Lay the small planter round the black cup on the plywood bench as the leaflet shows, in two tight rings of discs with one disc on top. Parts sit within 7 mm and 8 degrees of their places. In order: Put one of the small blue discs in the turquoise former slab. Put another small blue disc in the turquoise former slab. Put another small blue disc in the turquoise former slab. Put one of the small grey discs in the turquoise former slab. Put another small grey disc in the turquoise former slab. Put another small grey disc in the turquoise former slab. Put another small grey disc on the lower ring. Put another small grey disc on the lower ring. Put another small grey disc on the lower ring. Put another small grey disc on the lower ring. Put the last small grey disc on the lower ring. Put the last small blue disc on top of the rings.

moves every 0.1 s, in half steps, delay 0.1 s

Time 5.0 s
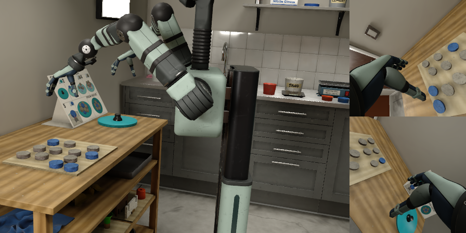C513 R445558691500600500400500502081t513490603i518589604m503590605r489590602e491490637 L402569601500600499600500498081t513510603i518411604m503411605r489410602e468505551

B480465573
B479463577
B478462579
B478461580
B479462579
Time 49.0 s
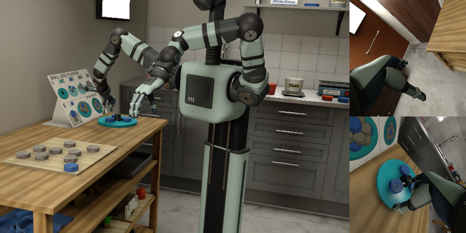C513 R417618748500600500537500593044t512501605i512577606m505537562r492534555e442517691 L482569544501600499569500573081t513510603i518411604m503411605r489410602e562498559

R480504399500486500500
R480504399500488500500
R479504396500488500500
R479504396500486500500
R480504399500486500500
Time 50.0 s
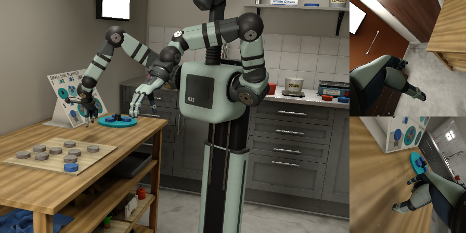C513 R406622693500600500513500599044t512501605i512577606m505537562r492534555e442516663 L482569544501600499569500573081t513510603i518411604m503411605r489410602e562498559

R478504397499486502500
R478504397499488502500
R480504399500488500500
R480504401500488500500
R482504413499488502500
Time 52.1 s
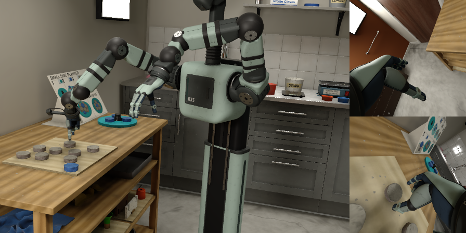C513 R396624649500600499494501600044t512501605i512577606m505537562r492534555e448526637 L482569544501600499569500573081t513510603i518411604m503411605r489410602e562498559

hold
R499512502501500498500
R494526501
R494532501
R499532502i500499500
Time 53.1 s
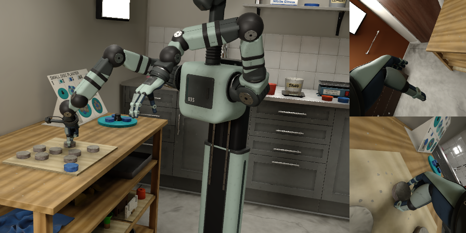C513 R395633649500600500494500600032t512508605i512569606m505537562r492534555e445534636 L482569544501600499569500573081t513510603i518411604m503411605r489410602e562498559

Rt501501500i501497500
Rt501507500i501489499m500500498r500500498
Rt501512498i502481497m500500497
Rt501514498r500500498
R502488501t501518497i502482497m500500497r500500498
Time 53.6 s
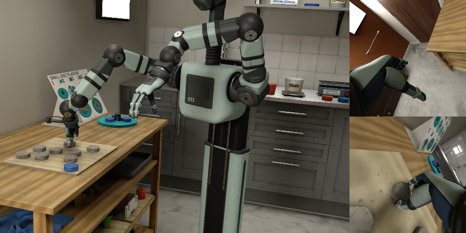C513 R395633649500600500494500600031t513508605i513566605m505537560r492534553e445534636 L482569544501600499569500573081t513510603i518411604m503411605r489410602e562498559

R503474502t501519497r500500498
R507454510500504500500m500500497r500500498
R512438521500508500500r500500498
R519440546500516500500
R528452570500524500500m500500498r500500498
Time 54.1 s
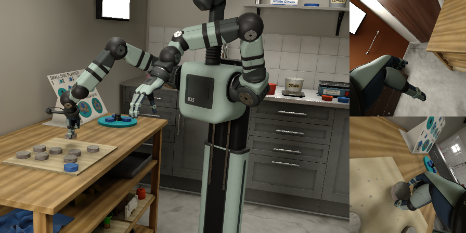C513 R397621655500600500501500600030t513509604i513567605m505537556r492534550e447523640 L482569544501600499569500573081t513510603i518411604m503411605r489410602e562498559

R535470585500528500500e496464546
R538484594501532498500m500500498r500501498
R538494597501534498500
R538498597500534500500
R541498597500534500500m500501499r500501499
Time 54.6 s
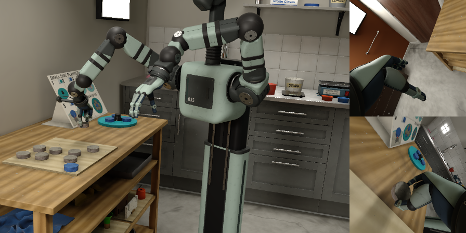C513 R405617677501600500527500596030t513509604i513567605m505537554r492535548e445516653 L482569544501600499569500573081t513510603i518411604m503411605r489410602e562498559

R541498597500534500500
R539498595502534501500
R539498595503534500500
R539498595501534498500
R538498597500534500500
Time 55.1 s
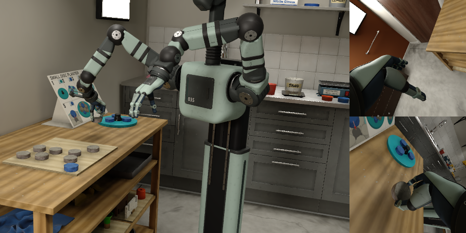C513 R415617705501600500557500582031t513509604i513567605m505538553r492536547e442514673 L482569544501600499569500573081t513510603i518411604m503411605r489410602e562498559

R538498597500534500500
R541500597500534500500
R539500595500534500500
R538498594500534500500
R538498594502534501500
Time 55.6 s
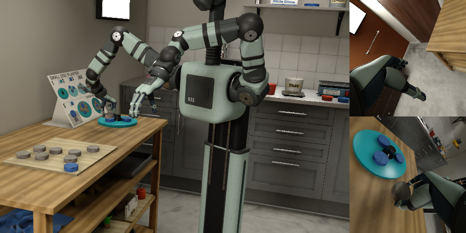C513 R425617732500600499581500559031t513509604i513567605m505538553r492536547e443516692 L482569544501600499569500573081t513510603i518411604m503411605r489410602e562498559

R536498593502532501500
R533498581501528498500
R526498563501522498500
R518498540502514501500
R512498521502508501500
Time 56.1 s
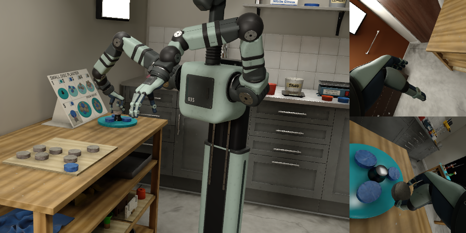C513 R433617755501600500593499536031t513509604i513567605m505538553r492536547e444522705 L482569544501600499569500573081t513510603i518411604m503411605r489410602e562498559

R507498510500504500500
R504498505500502500500
hold
R503498502
hold
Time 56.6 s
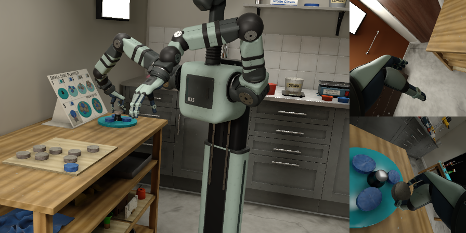C513 R434617757500600500594500533031t513509604i513567605m505538553r492536547e444523707 L482569544501600499569500573081t513510603i518411604m503411605r489410602e562499559

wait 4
R504498498
hold
Rt502518498i501482497
hold
hold
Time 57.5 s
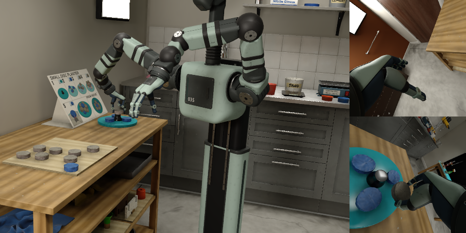C513 R434617757501600500594499533031t513509604i513567605m505538553r492536547e444523707 L482569544501600499569500573081t513510603i518411604m503411605r489410602e562498559

R504514501499502502500
R506530502
R506542502
R506544502
R505536504
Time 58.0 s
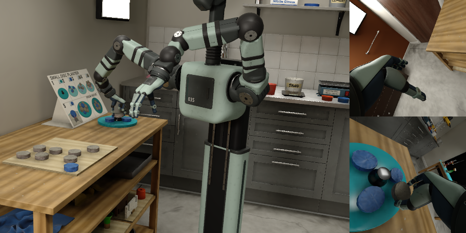C513 R434623757500600499595500532031t513509605i512567605m505538553r492536547e444527709 L482569544501600499569500573081t513510603i518411604m503411605r489410602e562498559

R502522504
R501510506
R501504508t500514498i502487498
R501502506t500505500i501495500
R502502504t500499500i500501500
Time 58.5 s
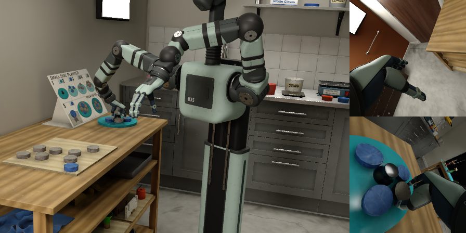C513 R434629759500600500595500532031t513509605i512567605m505538553r492536547e443532711 L482569544501600499569500573081t513510603i518411604m503411605r489410602e562499559

hold
Rt500499500
Ri500501500
Rt500497500i500503500
Rt500496500i500506500m500499503r500499502
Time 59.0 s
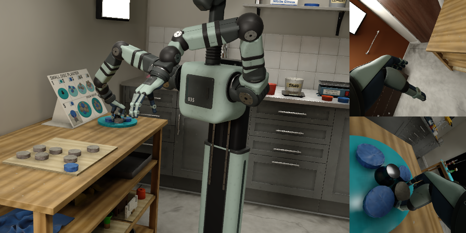C513 R434630759500600500595500532034t513507605i512569605m505538553r492536547e443533712 L482569544501600499569500573081t513510603i518411604m503411605r489410602e562499559

R503496500t500497500i500504500m500500505r500499504
R503488500t499500500m500500505r500499504
R503474500t499499500i500502500m500500505r500499505
R502456497t500497500i501504500m500499504r500499504
R501446491500498500500t500497500m500499503r500499503
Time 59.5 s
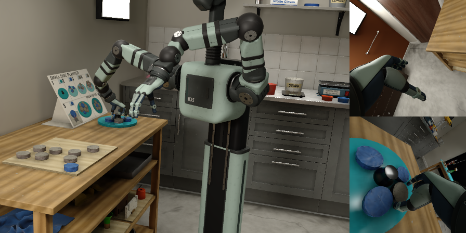C513 R434627759500600500595500532039t513504605i512574605m505537559r492534552e443531711 L482569544501600499569500573081t513510603i518411604m503411605r489410602e562499559

R501452468500488500500r500500502
R500466443500478500500m500500501
R497480423500472500500
R494490409500468500500
R495498405500466500500
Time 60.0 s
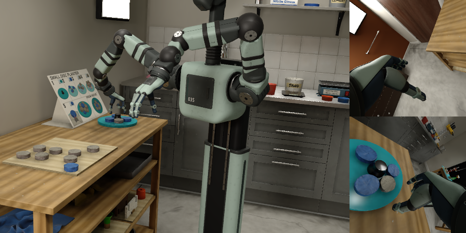C513 R433617745500600500588500548044t513501605i513578605m505537562r492534555e446516700 L482569544501600499569500573081t513510603i518411604m503411605r489410602e562499559

R496502403500464500500
R495504402500464500500
R493504404500466500500
R495504405500466500500
R493504404499466502500
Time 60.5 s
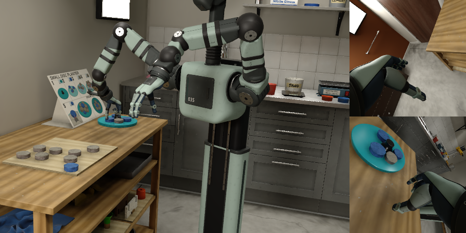C513 R431618720500600500569500572044t513501605i513578605m505537562r492534555e446511689 L482569544501600499569500573081t513510603i518411604m503411605r489410602e562498559

R493504404499466502500
R493504404500464500500
R493504404500464500500
R493504404498466499500
R492504405497466500500
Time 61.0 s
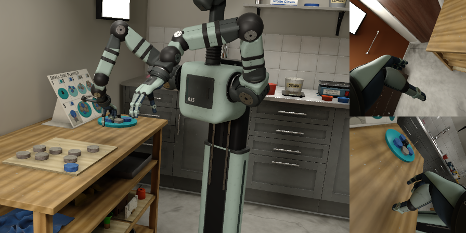C513 R429620692500600501540500591044t513501605i513578605m505537562r492534555e446510671 L482569544501600499569500573081t513510603i518411604m503411605r489410602e562498559

R492504405499466502500
R493504404500466500500
R492504403500466500500
R492504405499466502500
R493504404499464502500
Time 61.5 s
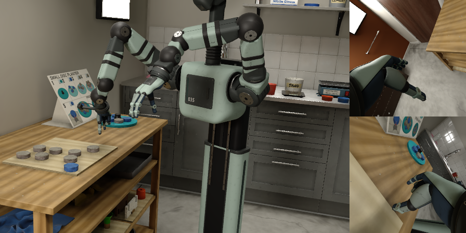C513 R426622662500600500505500600044t513501605i513578605m505537562r492534555e451512647 L482569544501600499569500573081t513510603i518411604m503411605r489410602e562498559

R492504405500464500500
R493504408500468500500
R495504422500472500500
R495502439500478500500
R497500460497486500500
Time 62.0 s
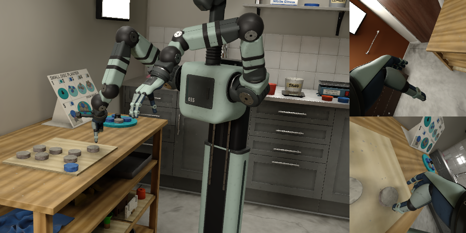C513 R425623639500600501477500597044t513501605i513578605m505537562r492534555e457515634 L482569543501600499569500573081t513510603i518411604m503411605r489410602e562498559

R498500479497492500500
R500500490500496500500
R502500497500498500500
hold
hold
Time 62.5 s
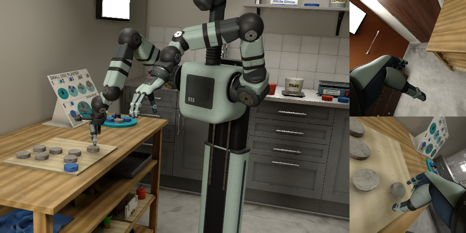C513 R424624632500600500469500595044t513501605i513578605m505537562r492534555e460517630 L482569544501600499569500573081t513510603i518411604m503411605r489410602e562498559

R502498501
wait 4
R500498503
hold
R500500503
hold
hold
R497504508
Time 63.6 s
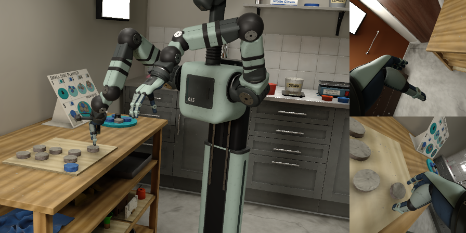C513 R424624633500600500469500595044t513501605i513578605m505537562r492534555e460516630 L482569544501600499569500573081t513510603i518411604m503411605r489410602e562498559

R494512515
R490524517
R490532517
R495530511
R500522503t500501500i500498500
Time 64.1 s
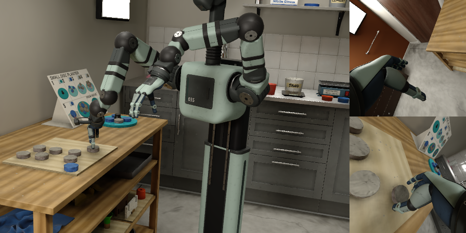C513 R421630636500600500469500595044t513501605i513578605m505537562r492534555e456520631 L482569544501600499569500573081t513510603i518411604m503411605r489410602e562498559

R502514501t500504500i500495500
R503510502t500508500i500492500
R502504501t500510500i500490500
Rt500510500i500489500
Rt500505500i499500500
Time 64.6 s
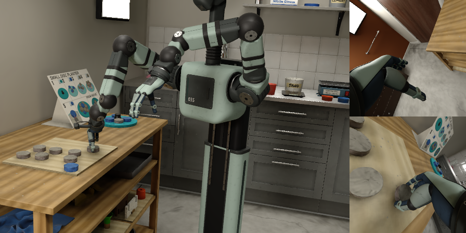C513 R421633636500600500469500595031t513509605i513569605m505537562r492534555e455524630 L482569544501600499569500573081t513510603i518411604m503411605r489410602e562498559

Rt500503500i500495500r500500499
Rt501510499i501488498m500500497r500500497
Rt501514498i502482497
R502496501
R502486501t501518497i502482497m500500497r500500498
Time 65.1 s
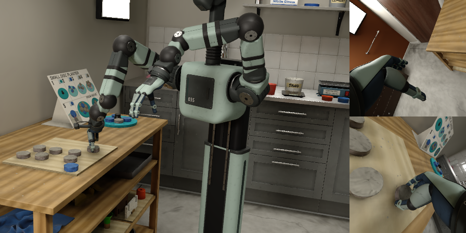C513 R421633636500600500469500595029t513510605i513566605m505537559r492534553e455524630 L482569544501600499569500573081t513510603i518411604m503411605r489410602e562498559

R502472504r500500498
R503454512t501518497i501482497m500500497r500500498
R503440527500502500500m500500497r500500498
R500442554500508500500
R500456579501512498500m500500498r500501498e498460543
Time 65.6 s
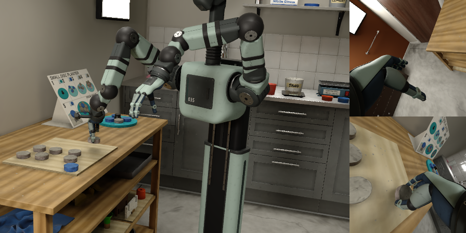C513 R421622640500600500471500596029t513510604i513566605m505537555r492534550e457515634 L482569543501600499569500573081t513510603i518411604m503411605r489410602e562498559

R499474596501512498500
R498488605500514500500
R497494606500514500500m500501499r500501498
R497498606500514500500
R499500606500514500500
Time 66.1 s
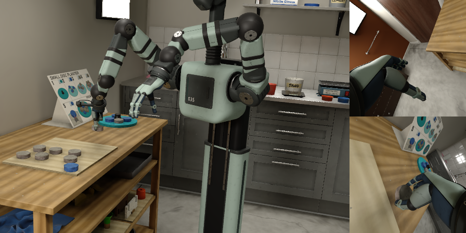C513 R419617668500600500483500599029t513511604i513566605m505537553r492535547e453507649 L482569544501600499569500573081t513510603i518411604m503411605r489410602e562498559

R499498606500514500500
R499498606502514501500
R498498605502514501500
R498498605500514500500
R498500605500514500500
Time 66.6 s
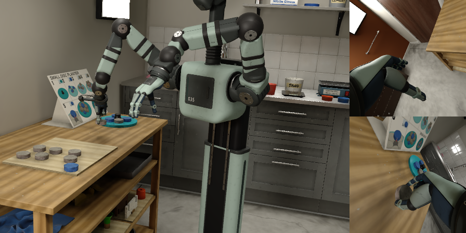C513 R418617701500600500498500600029t513511604i513566605m505538553r492536547e447507670 L482569544501600499569500573081t513510603i518411604m503411605r489410602e562498559

R498500605500514500500
R498498605500514500500
R498498605502514501500
R498498605502514501500
R498498605500514500500
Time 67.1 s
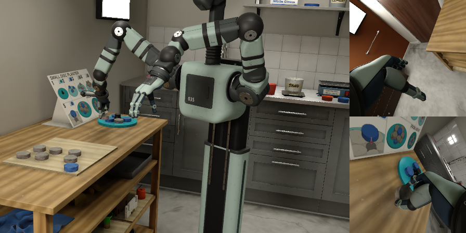C513 R416617728500600500510500599029t513511604i513566605m505538553r492536547e445510683 L482569544501600499569500573081t513510603i518411604m503411605r489410602e562498559

R498498605500514500500
R498500605500514500500
R498500605500514500500
R498498605502514501500
R497498599502514501500t500517497
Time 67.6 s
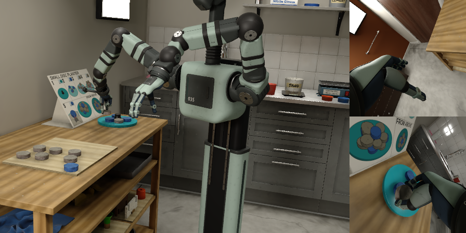C513 R415618757501600500523500597029t513511604i513566605m505538553r492536547e444517697 L482569544501600499569500573081t513510603i518411604m503411605r489410602e562498559

R498498588500512500500
R500498572502508501500
R501498546500506503500
R502496524
R502496511
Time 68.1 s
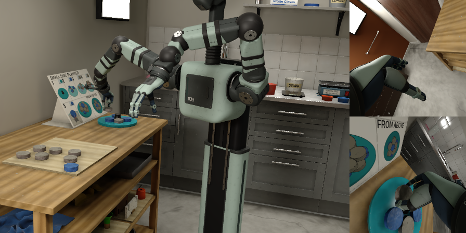C513 R414618777500600500532500595029t512510604i513566605m505538553r492536547e443527707 L482569544501600499569500573081t513510603i518411604m503411605r489410602e562498559

R501496506
R503498502
R503498502500502500500
hold
R503498500
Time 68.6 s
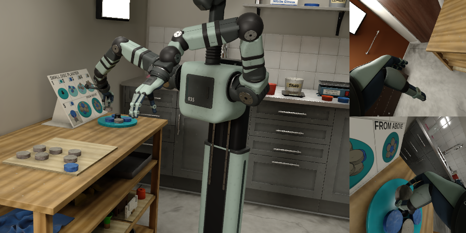C513 R413617778500600500533500595029t512510604i513566605m505538553r492536547e443528708 L482569544501600499569500573081t513510603i518411604m503411605r489410602e562498559

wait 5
R504498498
hold
hold
hold
R500512500
R498528499
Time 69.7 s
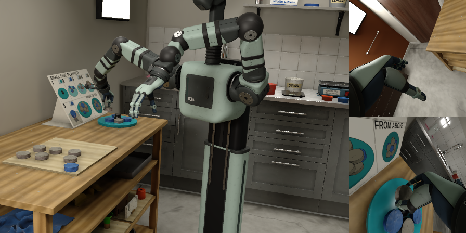C513 R414617778500600500533500595029t512510604i513566605m505538553r492536547e443528708 L482569544501600499569500573081t513510603i518411604m503411605r489410602e562498559

R500538500
R500540500
R503532500
R507520498
R510510497
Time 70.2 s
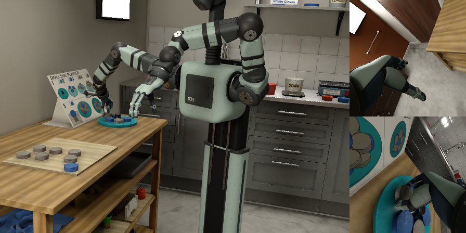C513 R413627778500600500533500595029t512510604i513566605m505538553r492536547e441535710 L482569544501600499569500573081t513510603i518411604m503411605r489410602e562498559

R512504497t500513499i501486498
R511502498t500505500i500495500
R506500499t500499500i500501500
hold
R503498500i500501500
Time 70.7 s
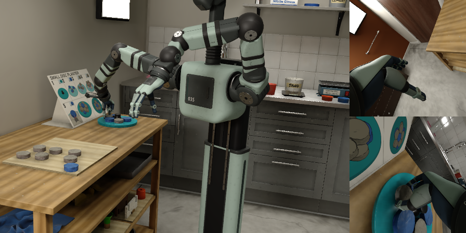C513 R415629777500600500533500594031t512509604i512567606m505538553r492536547e441535711 L482569544501600499569500573081t513510603i518411604m503411605r489410602e562498559

Rt500499500
Rt500497500i500503500
Rt500495500i500506500m500499503r500499502
Rt500497500i500505500m500499506r500498505
Rm500499506r500498505
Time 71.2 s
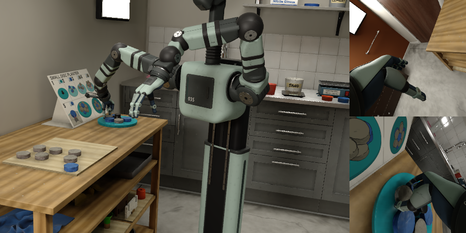C513 R415629777500600500533500594036t512506604i512571606m505537554r492536547e441535711 L482569544501600499569500573081t513510603i518411604m503411605r489410602e562498559

Rm500500505r500499505
Rm500500504r500500504
R504488501
R504474501t500498500i500502500r500500502
R504456495t500497500i500504500
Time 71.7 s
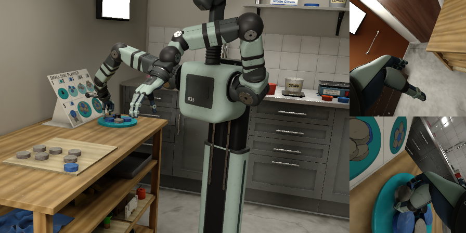C513 R415628777500600500533500595038t512504604i512574605m505536562r492534554e441535711 L482569544501600499569500573081t513510603i518411604m503411605r489410602e562498559

R502444487500498500500
R501450461500496500500
R501466434500492500500
R500482416500490500500
R496494403500488500500
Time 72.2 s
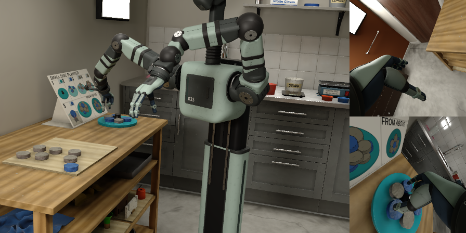C513 R414617769500600500529500596043t512502604i512578606m505536562r492534555e443523703 L482569544501600499569500573081t513510603i518411604m503411605r489410602e562498559

R497500399500486500500
R498502397500486500500
R499502400500488500500
R499502400500488500500
R499502400500488500500
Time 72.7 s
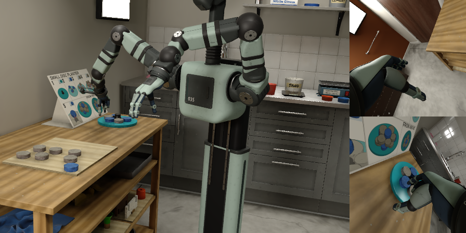C513 R413617741500600500517500598043t512502604i512578606m505536562r492534555e443514690 L482569544501600499569500573081t513510603i518411604m503411605r489410602e562498559

R497502399500488500500
R497504399500486500500
R497504399498486499500
R499502400500488500500
R499502400500488500500
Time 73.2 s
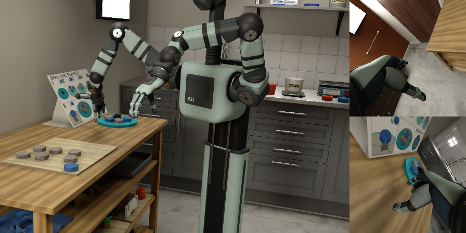C513 R412619709500600500504500600043t512502604i512578606m505536562r492534555e444511672 L482569544501600499569500573081t513510603i518411604m503411605r489410602e562498559

R497502399500488500500
R496504400500488500500
R496504400500488500500
R497502399499486502500
R497502399499486502500
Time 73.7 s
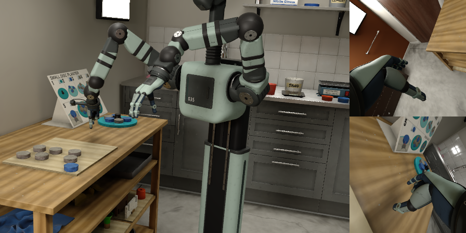C513 R411621684500600501493499600043t512502604i512578606m505536562r492534555e446512659 L482569544501600499569500573081t513510603i518411604m503411605r489410602e562498559

R497502399500488500500
R495504398500488500500
R495504398498488499500
R496502400498488499500
R496502400499488502500
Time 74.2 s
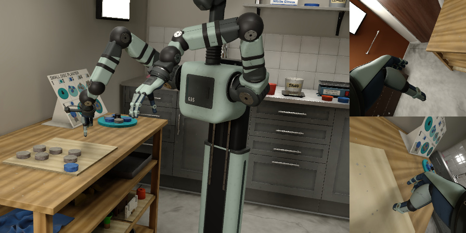C513 R410622655500600500481500598043t512502604i512578606m505536562r492534555e450516642 L482569544501600499569500573081t513510603i518411604m503411605r489410602e562498559

R496504400499488502500
R498504404500488500500
R497504419500488500500
R497502436499490502500
R499500457
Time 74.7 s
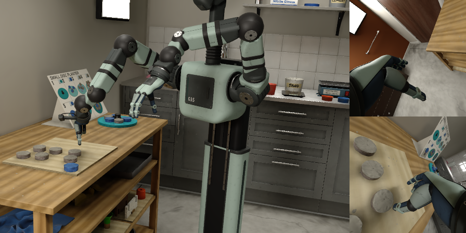C513 R409624628500600501470500595043t512502604i512578606m505536562r492534555e457524628 L482569543501600499569500573081t513510603i518411604m503411605r489410602e562498559

R499500477500498500500
R501500491500498500500
R502498497
R501498498
hold
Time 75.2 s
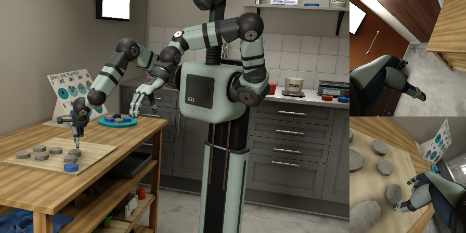C513 R408624621500600500467500594043t512502604i512578606m505536562r492534555e459526624 L482569544501600499569500573081t513510603i518411604m503411605r489410602e562498559

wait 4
R500498503
hold
hold
hold
R500514503
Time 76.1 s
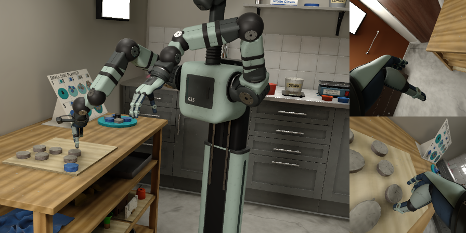C513 R408624621500600500467500594043t512502604i512578606m505536562r492534555e459526624 L482569544501600499569500573081t513510603i518411604m503411605r489410602e562498559

R499528502
R499534502
R500534503t500502500i500499500
R502524501t500506500i500496500
R502512501t500509500i500492500
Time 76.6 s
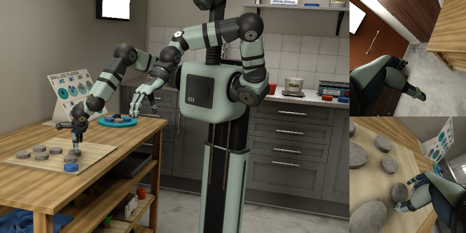C513 R408631621500600500467500594043t512502604i512577606m505536562r492534555e457532623 L482569543501600499569500573081t513510603i518411604m503411605r489410602e562498559

Rt500511500i500490500
R502500501t500510500i500489500
Rt501501500i501499500
Rt501507500i501492500m500500498r500501498
Rt502514498i502486498m500500497r500500497
Rt501515498i501484498
